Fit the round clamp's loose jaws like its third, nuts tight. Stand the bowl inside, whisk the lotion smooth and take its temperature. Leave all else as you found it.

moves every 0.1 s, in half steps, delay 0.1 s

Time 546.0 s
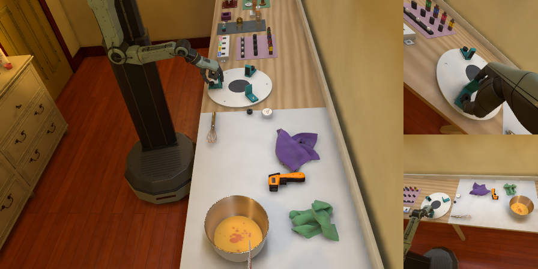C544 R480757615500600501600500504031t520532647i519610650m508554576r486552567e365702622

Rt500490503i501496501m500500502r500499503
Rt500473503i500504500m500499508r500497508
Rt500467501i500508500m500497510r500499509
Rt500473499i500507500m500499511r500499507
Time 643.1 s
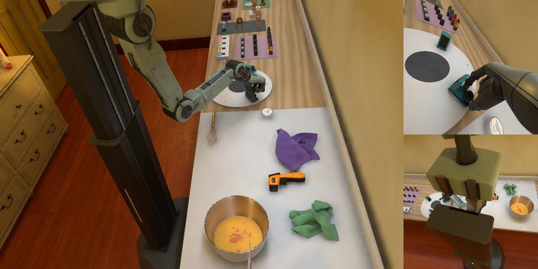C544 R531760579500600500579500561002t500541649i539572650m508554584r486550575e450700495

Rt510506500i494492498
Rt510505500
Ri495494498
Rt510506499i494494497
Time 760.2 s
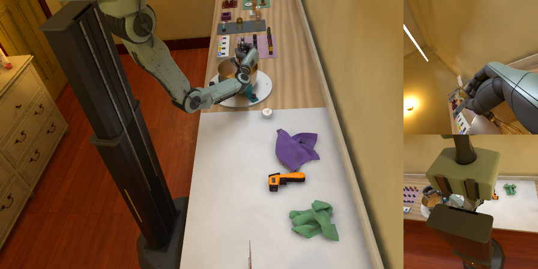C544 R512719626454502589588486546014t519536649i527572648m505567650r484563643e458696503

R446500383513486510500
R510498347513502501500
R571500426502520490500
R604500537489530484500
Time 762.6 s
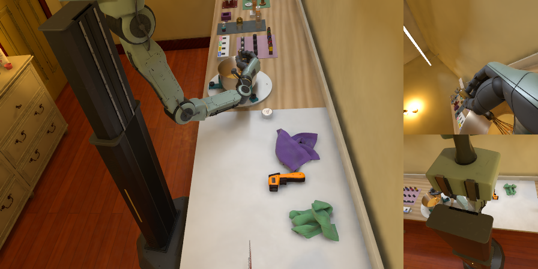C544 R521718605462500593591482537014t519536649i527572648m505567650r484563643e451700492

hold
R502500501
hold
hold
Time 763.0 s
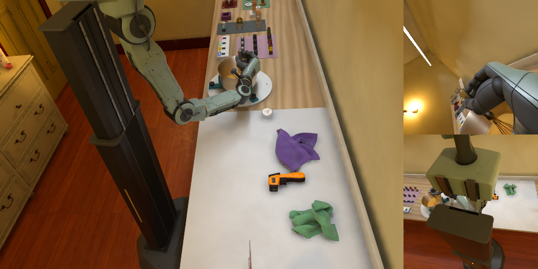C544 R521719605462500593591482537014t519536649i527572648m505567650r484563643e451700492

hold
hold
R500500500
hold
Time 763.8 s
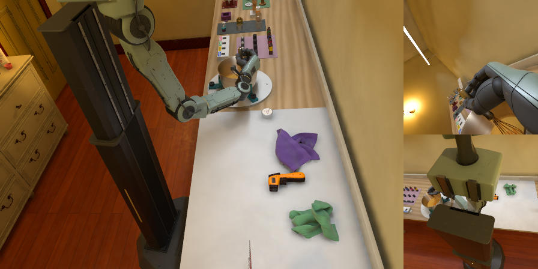C544 R522718619464505593591481536014t519536649i527572648m505567650r484563643e457697500

R411504549500474515500
R408502451511474516500
R462496361516488509500
R525496358512506498500
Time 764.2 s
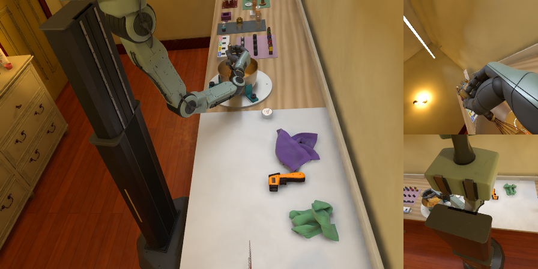C544 R508718613452497588587487548014t519536649i527572648m505567650r484563643e451700494

R585498454497526488500
R597500564487528484500
R533502645485508494500
R455502633491488505500
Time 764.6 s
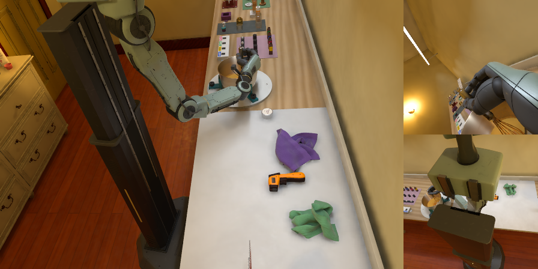C544 R522719620463505593591482537014t519536649i527572648m505567650r484563643e457697500

R403500517504474515500
R414498402515476515500
R495498347514498504500
R568496388506518492500
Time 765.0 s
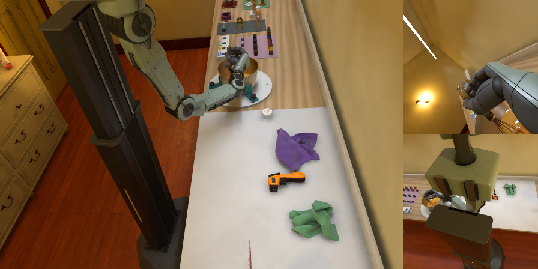C544 R510718609453497588588486546014t519536649i527572648m505567650r484563643e450700492

R590502513493526486500
R576502616484522487500
R497500638487498499500
R420500598497478512500
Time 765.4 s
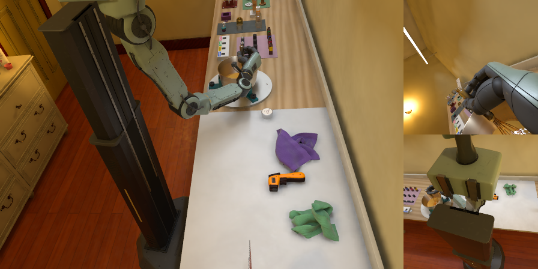C544 R522719623462506592591483538014t519536649i527572648m505567650r484563643e458697502

R409498489507476514500
R434496386514482513500
R492500363513496506500
R570500404504520491500
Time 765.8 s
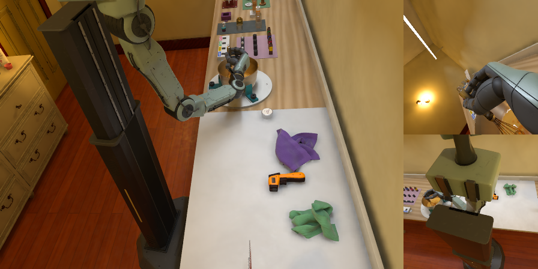C544 R508718609452496588587486547014t519536649i527572648m505567650r484563643e449700492

R598500490494528484500
R566502594487518490500
R519498646486506496500
R446498599495486507500
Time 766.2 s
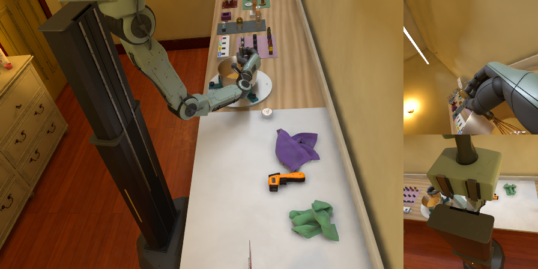C544 R523719622464506593591482536014t519536649i527572648m505567650r484563643e458697502

R393500515506470516500
R424502414511478514500
R485496345515496506500
R551500389507514494500
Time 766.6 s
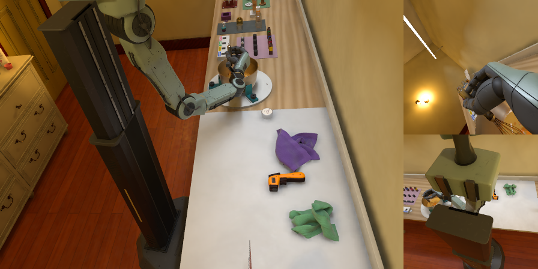C544 R509718609452496588587487547014t519536649i527572648m505567650r484563643e449700492

R603500495494530484500
R577498599486522487500
R502502660486500498500
R432500597496482509500
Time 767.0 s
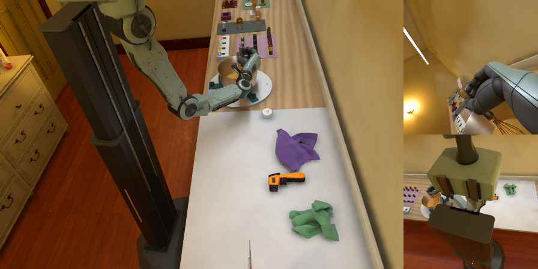C544 R521719624462505592591483538014t519536649i527572648m505567650r484563643e458697502

R394498469510470517500
R441500374515484511500
R529496344512508498500
R581498430500522489500
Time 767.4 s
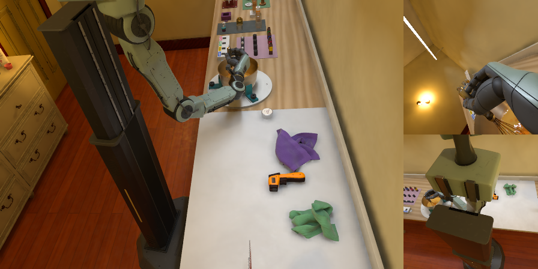C544 R511718606455496589588485544014t519536649i527572648m505567650r484563643e449701491

R595502563487528484500
R547502636484514491500
R458500637491488505500
R411498555501474513500
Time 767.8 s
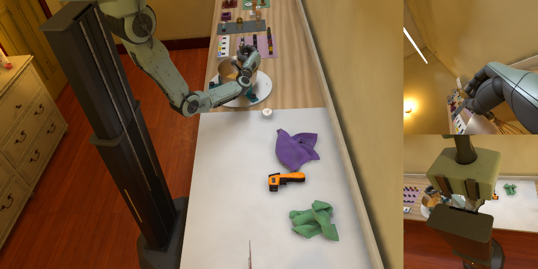C544 R519719626460505592590484540014t519536649i527572648m505567650r484563643e458697503

R420496434511478514500
R453500364515486511500
R529498379510508498500
R593498436499528487500
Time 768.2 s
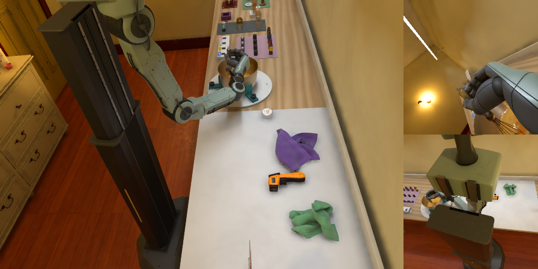C544 R511718607454497589588485545014t519536649i527572648m505567650r484563643e449700491

R587500540490524487500
R550502631484514491500
R488498632489498500500
R413498565499476513500
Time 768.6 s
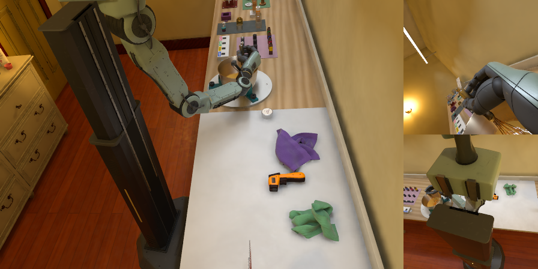C544 R521718625463506593591483538014t519536649i527572648m505567650r484563643e458697503

R403500468509472515500
R451500376515486511500t499529489i499493497r501499499
R513500355513504501500
R578498436500522489500
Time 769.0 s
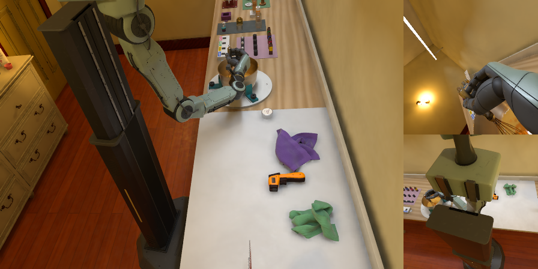C544 R512718604456497590589485543014t520536649i527572648m505567650r484563643e449701491

R602498540489528484500
R547500627486512492500
R473502647488492502500
R415498550502476512500t498527490
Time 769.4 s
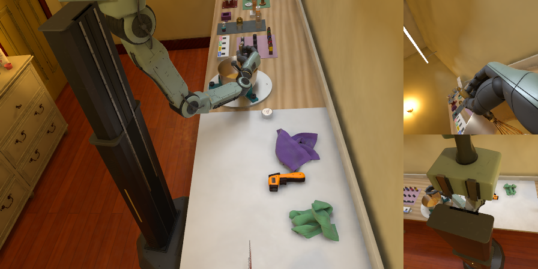C544 R520719626461506592590484540014t520537649i526573648m505567650r484563643e458696503

R401498431513474516500
R468500359514492508500
R547496361511514496500
R587498470497524488500
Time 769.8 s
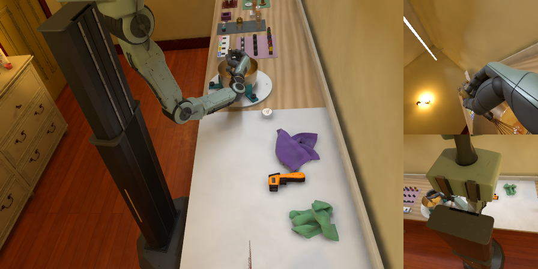C544 R513718604456497590589484543014t520536649i526573648m505567650r484563643e449701490

R591502592485526485500
R525500642487506494500
R439500626494482508500
R409498524503476512500
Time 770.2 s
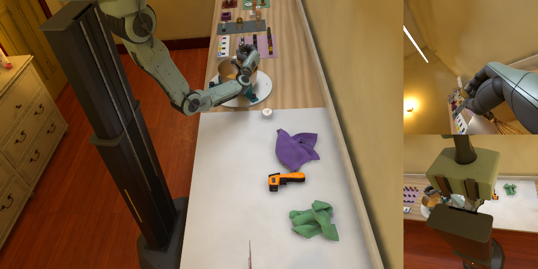C544 R514718629456504590589485544014t519536649i526572648m505567650r484563643e458696504

R424496408511480514500
R471500361514492508500
R551498389507514494500
R596500461497526486500
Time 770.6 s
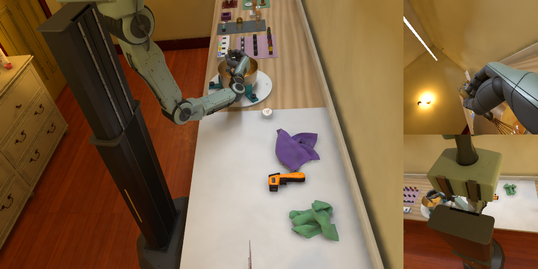C544 R512718605456497590589485543014t519536649i526572648m505567650r484563643e449701491

R577500569489522486500
R541500642484512491500
R469498617492492503500
R400500544504472517500
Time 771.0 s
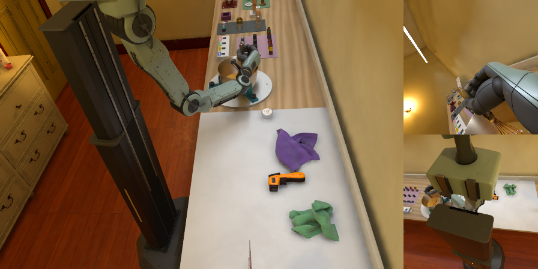C544 R520718626461506592590483539014t519536649i526572648m505567650r484563643e458696503

R411502444511476516500
R467498361514490508500
R525498367509506500500
R589498456499526487500
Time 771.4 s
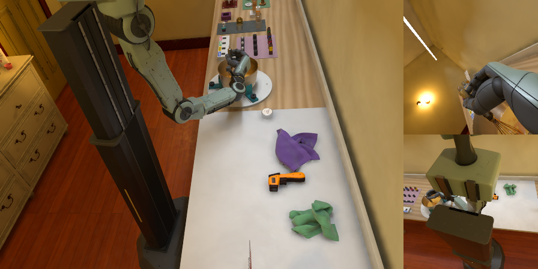C544 R511718605454497589588486545014t519536649i526572648m505567650r484563643e449701490

R596498559489528484500
R535502640485510494500i501492498m501484491r500500501
R461502634489490504500
R407498529503474514500
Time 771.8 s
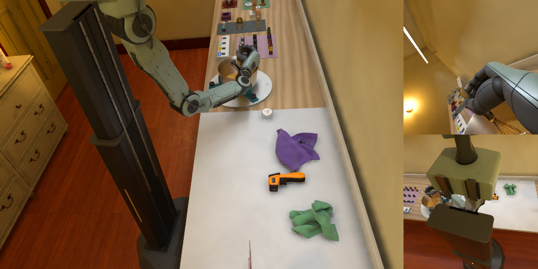C544 R519719627461505592590484540014t519537649i527573648m505567650r484564644e458696503

R411498420513474515500r500497499
R486498361514496504500
R545496371509512495500
R540500434503510497500r500500499
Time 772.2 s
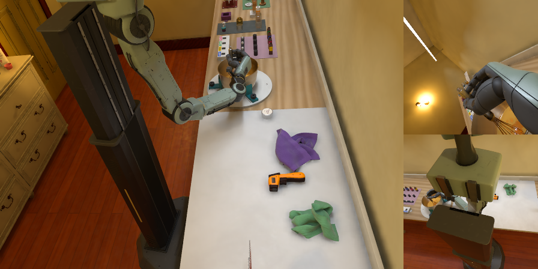C544 R513718604456497590589484543014t519536649i528572648m505567650r484563644e449701490

R514504489
R500502504r500498499
R498498499
hold
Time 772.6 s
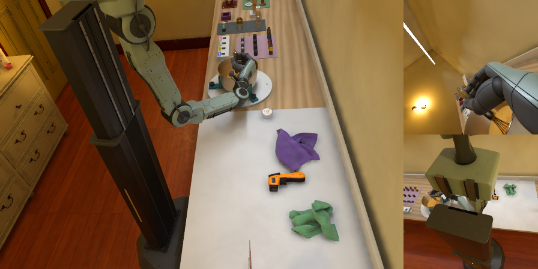C544 R514718603457497590589484542014t519536649i528572648m505567650r484564643e448701490

hold
R502498496
R502498496
R499498497
